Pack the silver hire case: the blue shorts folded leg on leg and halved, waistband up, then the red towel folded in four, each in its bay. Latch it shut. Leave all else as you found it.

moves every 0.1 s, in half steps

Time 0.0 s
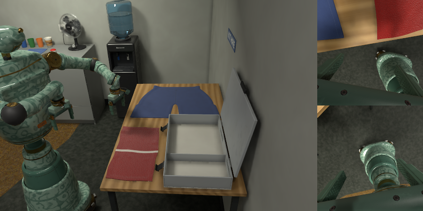C532 R357702537500600501453500412110e342638466 L420722604500600500452500412110e377664661

hold
B501502501
B502507505
B504514510
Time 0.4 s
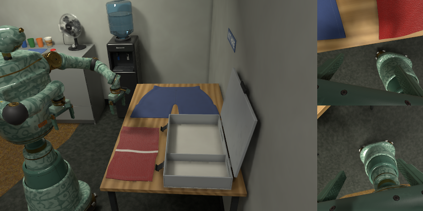C532 R358702538500600501454501411110e343638467 L421722606500600500453500412110e377664662

B507521515
B510528520
B511535525
B513541529
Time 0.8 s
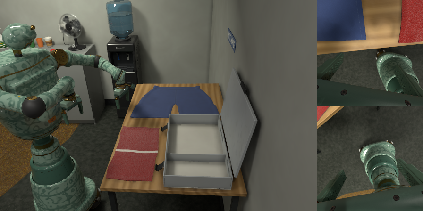C532 R369702552500600501460501408110e357638479 L428722624500600500459500409110e380664676

L499500504 B515546533
B516551537
B517556540
R498498502 B518560543
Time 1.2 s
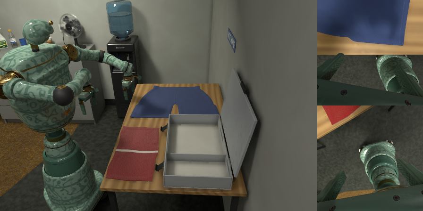C532 R386702578500600501470501405110e381638502 L436722656500600500469500405110e383664701

L500500502 B519563545
B520565546
B520566546
B520566547
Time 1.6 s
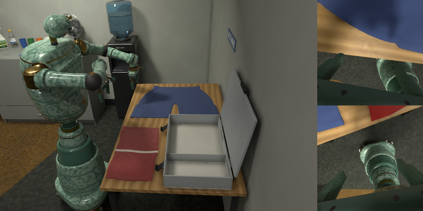C532 R402702612500600501484500401110e408638536 L442722696500600500483500402110e383664733

B520566547
B520566547
B519564546
B519561543
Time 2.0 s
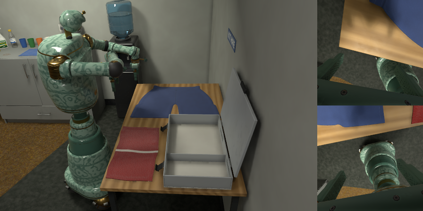C532 R414702649500600500497500400110e430638574 L441723737500600500496500400110e378664765

B518557540
B516553538
B515549535
B514543530
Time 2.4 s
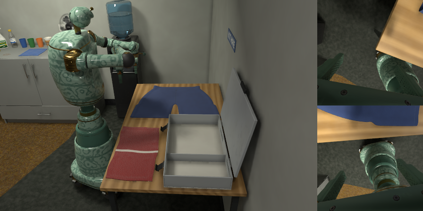C532 R419702678500600500508500400110e444638607 L437722769500600500507500400110e370664791

B512537526
B510530522
B508523517
B505516512
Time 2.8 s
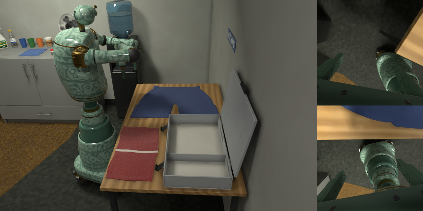C532 R421702694500600500514500401110e451638627 L433722786500600500513500401110e365664806

B503509507
hold
hold
hold
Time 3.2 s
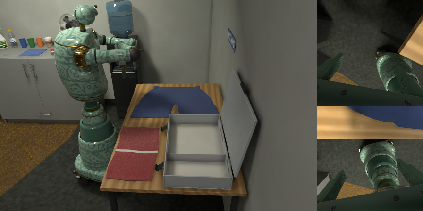C532 R421702696500600500515500401110e452638630 L433722788500600500514500401110e364664808

hold
hold
B501500500
B504500500
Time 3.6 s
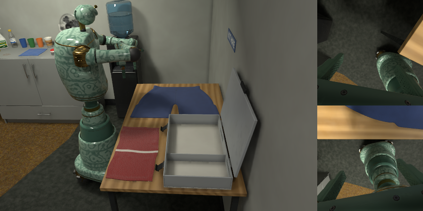C532 R421702696500600500515500401110e452638630 L433722788500600500514500401110e364664808

B507500500
B511499500
B516499501
B520499501
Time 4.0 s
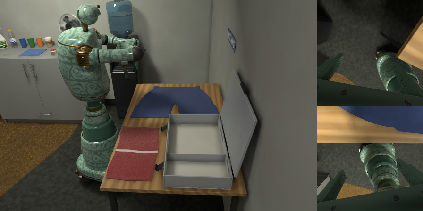C532 R427702697500600500515501401110e456638631 L438722788500600500514500401110e368664808

B523499500
B525499500
B527499501
B529498501
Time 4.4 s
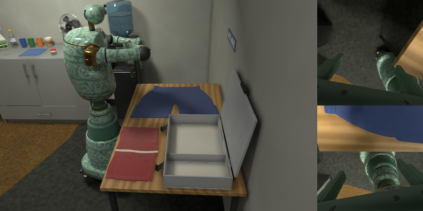C532 R438702698500600500515500401110e467638632 L449722790500600500514500401110e379664810

B530498501
B530498501
B529499501
B527499500
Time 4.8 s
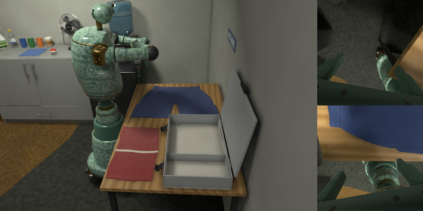C532 R450702699500600500515501401110e480638633 L461722791500600500515500401110e391664811

B525499500
B523499501
B520499501
B516499500
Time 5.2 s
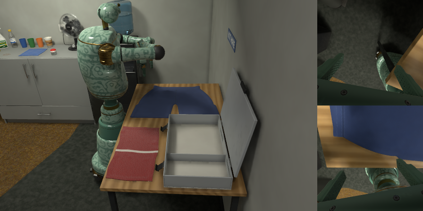C532 R459702700500600500516500401110e489638635 L470722792500600500515500401110e400664812

B512499500
B508499500
hold
hold
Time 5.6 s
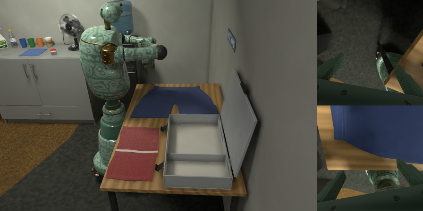C532 R463702700500600500516500401110e493638635 L473722792500600500515500401110e404664812

hold
hold
hold
R520502486500502498500 L515498489500502498500
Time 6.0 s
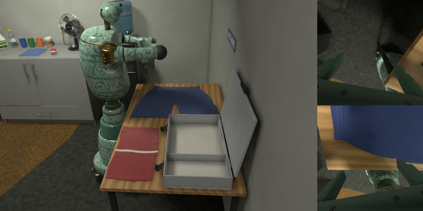C532 R462702700500600500516500401110e493638635 L473722792500600500515500401110e404664812

R537504472499502494495 L530496478499502494495
R550504462500502492500 L540496470500502492500
R554504461500502492496 L542496469502502492496
R559506458500504492500 L544494467502502490500
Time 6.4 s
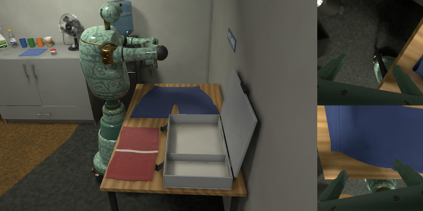C532 R474703693505600500514500401101e494636626 L482722786505600500513500401101e410669809

R561506457500504490497 L547494466500504490497
R566506454500504490500 L549494464500504490500
R569506450500504490495 L552496463500504490495
R571508449500504490500 L554494459501504488500
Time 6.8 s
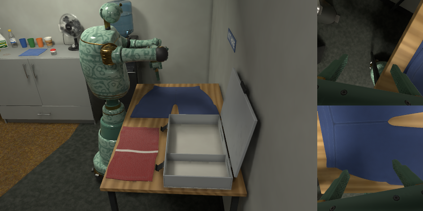C532 R486705684511599501511499401093e494634614 L491721780511599500510499401093e418674804

R576508446501504488496e491500439 L559494458501504488496
R578508444501504488500 L559494456501504488500
R581508443499504487496 L560494454499504487496e544526461
R581508443499506487500 L562494455499504487500e542526458
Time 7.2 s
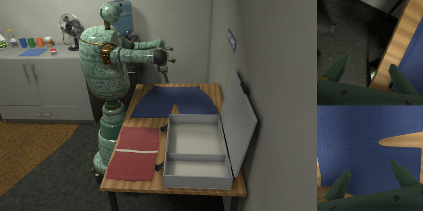C532 R505707671521598500508499400085e492634602 L506720769521598499507498400085e428679797

R583506443501506488495 L564494455501504486495
R586508440501504486500 L564492453501504486500
R586510438499504485496 L565492451501506486496
R584508437499506485500 L564494453501506486500
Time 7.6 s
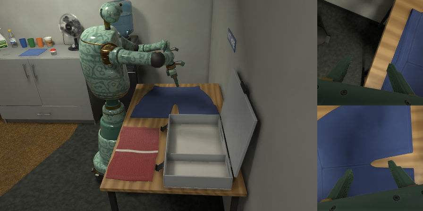C532 R524709658530595500504498400076e489634592 L520719760530596499503498400076e438682788

R586508440501506486495 L564494453499504485495
R585508442501506488500 L564494453499504485500
R583508441501504488496 L562494453501504486496
R581508441501504486500 L562494455501504486500
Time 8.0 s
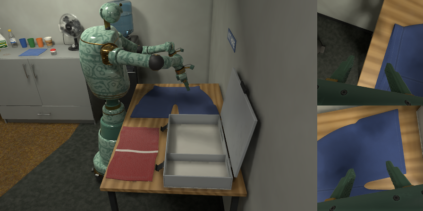C532 R542711645538592499500499400067e487636587 L534718750538592499500498400067e446683778

R581508443501504486496 L561494457501504488496
R578508446499504487500 L559494456501504488500
R576508448499506487496 L557494458499504487496
R573506449501506488500 L554494461499504487500
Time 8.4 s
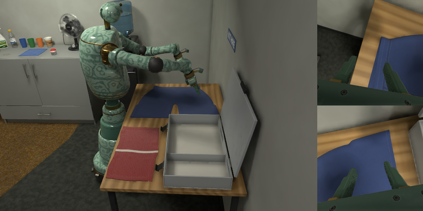C532 R559713633546589497497498400059e486639585 L547717741546589497497498400059e454680769

R571506451501504488497 L554494463501504488497
R566506455500504490500 L549494464501504488500
R565506457500504490497 L547496464501504488497
R560504462500502490500 L544496469500504490500
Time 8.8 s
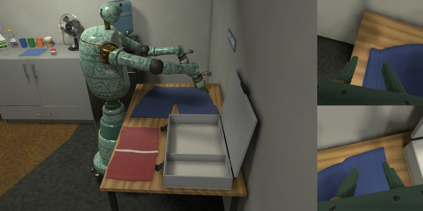C532 R574715623552585496494499400053e487643588 L558716733552585496494500400053e461677760

R556504463500502490497 L542496471500504490497
R551504466502502490500 L537496472500502492500
R546504471502502492500 L532496475500502492500
R526502485 L520496486
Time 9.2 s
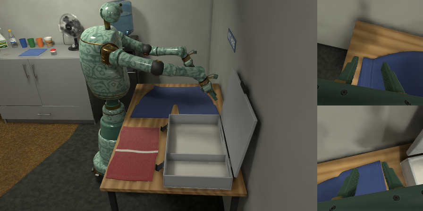C532 R584716616556582495492500400050e488647593 L566716728557582496492500400050e465673752

R509500498500502498500
R499498504
hold
L500500500
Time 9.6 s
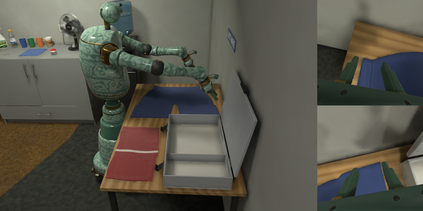C532 R584716616557582495492500400050e489648594 L566716728557582495492500400050e466672752

hold
R498504502 L500504500
R498516502e501516496 L498516502e499526494
R500534500e506530493 L498534500e498552489
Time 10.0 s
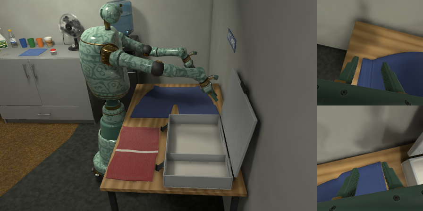C532 R584719616557582495492500400050e489649594 L566718728557582495492500400050e465674751

R500550498e508540492 L500550500500500502500e498566489
R502552500e508542492 L502552500e500564490
R500548502e508542492 L500550500e499562494
R498540502e507538489 L498542502e500560498
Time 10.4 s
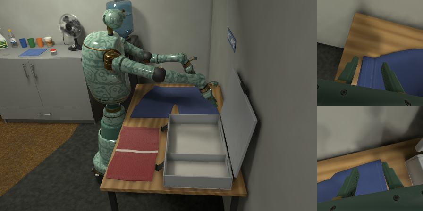C532 R584729616557582495492500400050e490658592 L566729728556582495492500400050e465688749

R498540500e507536487 L498538500e500560498
R500540498e507536487 L500540500e501560496
R500540500e507538487 L500542500e499562494
R498536500e507536485 L500536500e500562492
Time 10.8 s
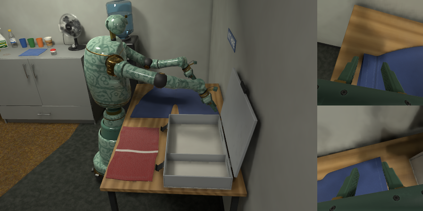C532 R584738616557582495492500400050e492666590 L566738728557582495492500400050e465701748

R498526500e506530483 L498526502e500562490
Re503518486 Le500544490
L500500502500498498500
hold
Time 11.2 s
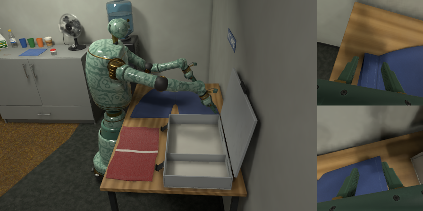C532 R584741616557582495492500400050e493670587 L566741728557582495492500400050e466710747

R498498502 L498500498500500500500
L498502498
hold
R504506499500500502500 L502504498500500502500
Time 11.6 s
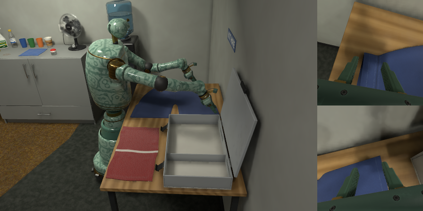C532 R584741616557582495492500400050e493670587 L566741728557582495492500400050e466709747

R509512496501500506500 L507512495501500506500
R516518493502500511500 L514518493501500513500
R518522492501500513500 L516522493503500515500
R516522491501500515500 L514522493503502515500
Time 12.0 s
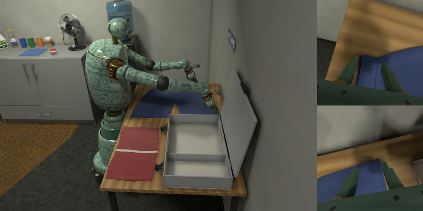C532 R588745615550587496492500400050e495673593 L569745727549587496492500400050e470703743

R512520494500500516500 L510520494502502517500
R509518498501500513500 L505518495501500513500
R506518499502498509500 L502516498500500508500
R502516498 L502516500
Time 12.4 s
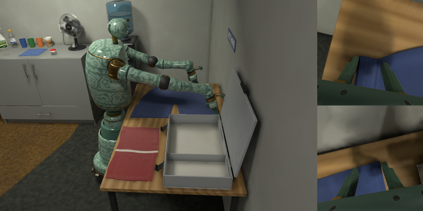C532 R590749614542591497493500400050e498677605 L571749726542591496492500400050e476693739

R500512500 L502510500
R498510502e503496513 L500508500
R500506500e505488513 L498508500
Re504490509
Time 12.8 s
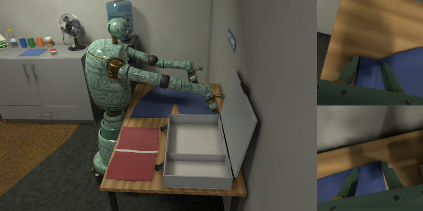C532 R590751614542591497493500400050e499677609 L571750726542590496492500400050e477691737

R500502498
L498508502
hold
hold
R500502500498502498500
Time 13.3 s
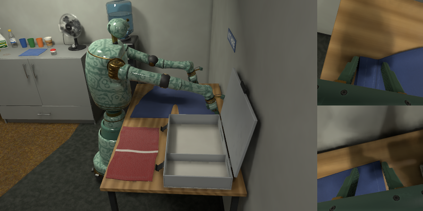C532 R590751614542591497493500400050e499677609 L571750726542590496492499400050e477691738

R500504500
R500504500499500496500
R500506500
R498506500500500498500
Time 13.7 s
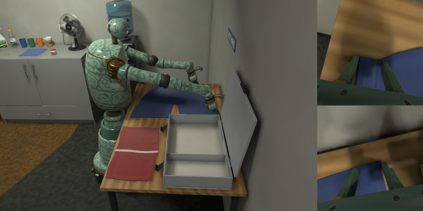C532 R590751614545589496492500400050e499676607 L571750726543590496492499400050e477691737

R498506500500500498500
hold
hold
R500506500498500502493 L498508500502500500493
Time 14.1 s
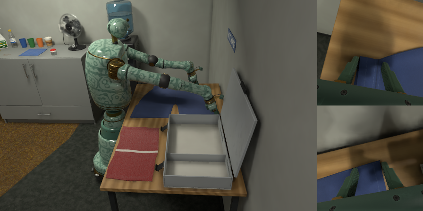C532 R590751614546589497492501400050e498675605 L571750726543590496492499400050e477691738

hold
hold
L499508504
R498506498500500502493 L499508504502500502493
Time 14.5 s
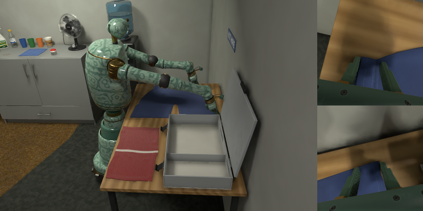C532 R590751614546589497492500400043e498675606 L571750726543590496491500400043e477691737

hold
hold
R498506498498500500492 L499508504502498500493
hold
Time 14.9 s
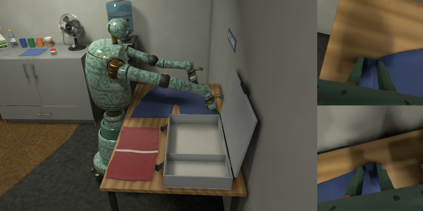C532 R590751614546589497492501400029e498675605 L571750725542591496491499400030e477690737

hold
R500506498498500502493 L497508505502500500492
hold
R499506496498500502492 L499508506502500500493
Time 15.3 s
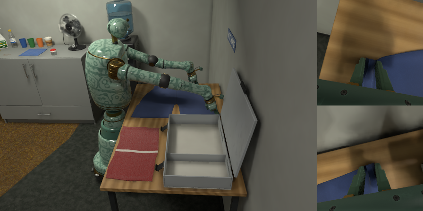C532 R590751615546589497492501400022e498675606 L571750725543590496492499400022e477691737

hold
hold
R500506498500500500494 L499508506502500502493
hold
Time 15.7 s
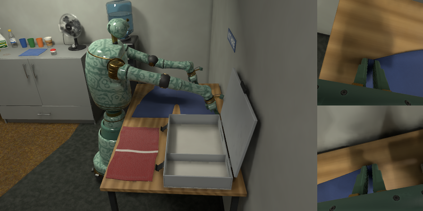C532 R590751614546589497492501400011e498675606 L571750725542590496491499400013e477691737

hold
R498506498498500502495 L499508506502498500493
R498506498498500502495 L499508506502498500493
L499508506502500500494
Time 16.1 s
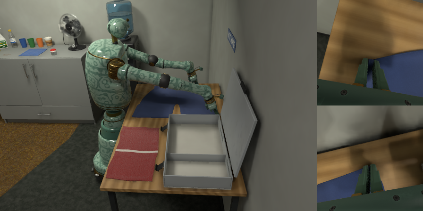C532 R590751615546589497492501400004e498675606 L571750725542590496492499400012e477691737

L499508506502500500494
L498508508502500500494
hold
hold
